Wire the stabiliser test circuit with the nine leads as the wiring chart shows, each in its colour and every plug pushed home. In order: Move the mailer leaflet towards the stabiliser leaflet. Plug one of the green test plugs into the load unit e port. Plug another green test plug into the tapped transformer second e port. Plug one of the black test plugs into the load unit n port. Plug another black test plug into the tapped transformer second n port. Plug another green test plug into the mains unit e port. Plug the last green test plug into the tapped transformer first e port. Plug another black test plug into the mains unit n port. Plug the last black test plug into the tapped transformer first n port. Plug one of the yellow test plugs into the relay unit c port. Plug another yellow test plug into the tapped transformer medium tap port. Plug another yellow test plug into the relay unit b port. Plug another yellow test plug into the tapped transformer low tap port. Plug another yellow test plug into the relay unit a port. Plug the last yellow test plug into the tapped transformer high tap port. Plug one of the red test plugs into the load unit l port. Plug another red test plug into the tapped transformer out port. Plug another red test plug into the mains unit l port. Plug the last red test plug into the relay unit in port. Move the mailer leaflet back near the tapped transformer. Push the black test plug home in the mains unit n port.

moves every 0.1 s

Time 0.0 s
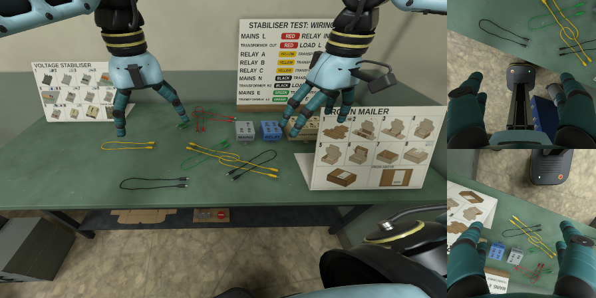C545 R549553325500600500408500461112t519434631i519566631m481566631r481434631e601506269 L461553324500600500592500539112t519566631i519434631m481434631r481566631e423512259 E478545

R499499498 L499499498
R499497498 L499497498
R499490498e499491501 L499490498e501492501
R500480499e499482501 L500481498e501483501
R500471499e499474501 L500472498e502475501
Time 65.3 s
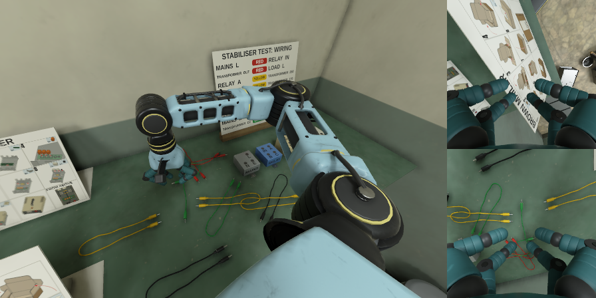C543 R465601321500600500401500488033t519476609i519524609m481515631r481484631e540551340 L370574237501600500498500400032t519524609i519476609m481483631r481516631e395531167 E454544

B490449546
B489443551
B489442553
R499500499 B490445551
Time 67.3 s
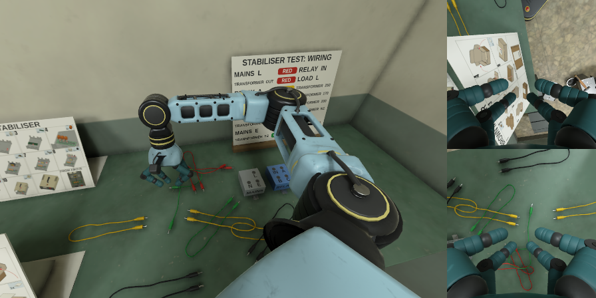C543 R461604319501597477400500496033t519476609i519524609m481515631r481484631e537554341 L370573237500600500498500400032t519524609i519476609m481483631r481516631e395531166 E454544

R489536499453517503500
R491542500452518505500
R492548500453518508500
R493553500454518509500
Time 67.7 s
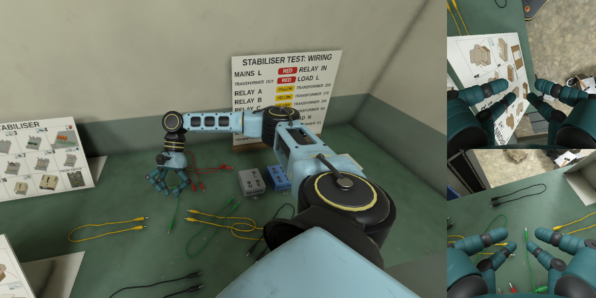C543 R457617317488568428401500517033t519476609i519524609m481515631r481484631e538566339 L370573237500600500498500400032t519524609i519476609m481483631r481516631e395531165 E454544

R493561498457517511500e488553484
R492567495462515511500
R494566494473512509500
R496558494483508506500
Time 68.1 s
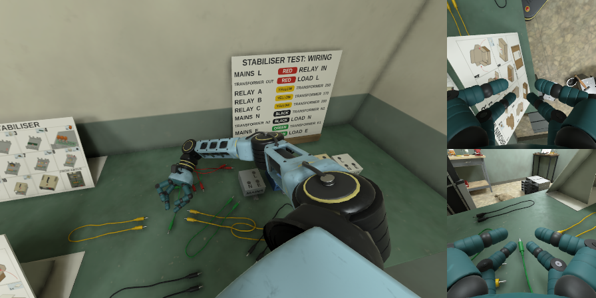C543 R454634316472536411405500530033t519476609i519524609m481515631r481484631e532583333 L370573236500600500498500400032t519524609i519476609m481483631r481516631e395531165 E454544

R499540495e480529481
Re489517488
hold
hold
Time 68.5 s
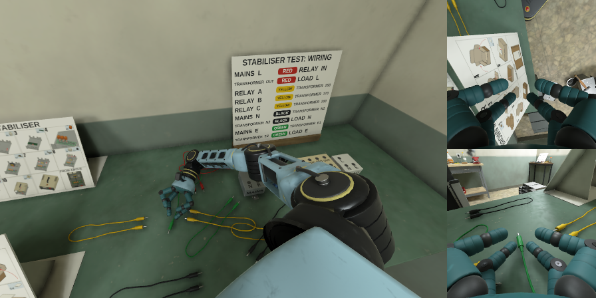C543 R454643315468528410406500533033t519476609i519524609m481515631r481484631e528590329 L370573237500600500498500400032t519524609i519476609m481483631r481516631e395531165 E454544

hold
hold
R498507495500490500500
R496514492501481500500
